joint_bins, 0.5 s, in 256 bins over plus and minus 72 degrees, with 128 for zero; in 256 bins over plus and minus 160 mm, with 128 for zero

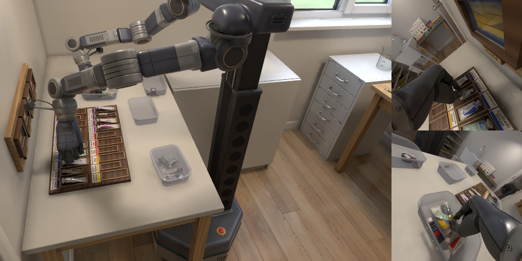R joints 50 53 -69 43 88 -103 -124, 439 -310 22, -7 14 -99, -42 90 16, 1, tips 15 32 125, 16 53 126, 6 43 70, -10 40 61, -21 39 56. L joints 4 83 -123 51 -99 88 -38, 567 163 70, 0 0 -100, -1 -100 0, 0, tips 14 -39 125, 18 -50 125, 7 -43 73, -10 -41 65, -21 -39 59. Torso joints 666. Base. Camera 451 947 804, -30 -72 -63, -95 31 9

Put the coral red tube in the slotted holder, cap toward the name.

129 128 129 131 128 126 130 0 128 129 128 128 128 128 128 128 127 128 129 127 128 129 128 128 128 128 128 128 128 128 1 128 128 128 128 128 128 128 128 128 128 128 128 128 128 128 128 128 128 128
